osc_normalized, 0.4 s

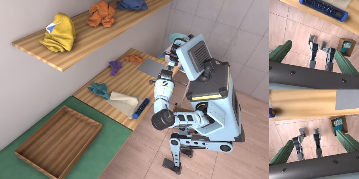R 406 -148 229, 0 0 -100, 0 -100 0, 110. L 395 175 219, 0 0 -100, 0 -100 0, 110. Base. Camera 306 1101 1149, 21 -69 -69, -92 -38 10

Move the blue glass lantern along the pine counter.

[0.000, 0.000, 0.000, 0.000, 0.000, 0.000, -1.00, 0.000, 0.000, 0.000, 0.000, 0.000, 0.000, -1.00, 0.607, 0.313, -0.152]
